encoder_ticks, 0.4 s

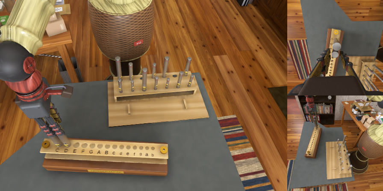R joints 43 51 12 46 0 70 69, 618 -546 278, 0 0 -100, -93 37 0, 35. Torso joints 306. Camera 1012 -478 860, -49 32 -81, 52 85 2
2537,2629,2186,2576,2048,2846,2832,35,306

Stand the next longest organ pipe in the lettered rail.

2536,2592,2177,2590,2048,2876,2822,35,306
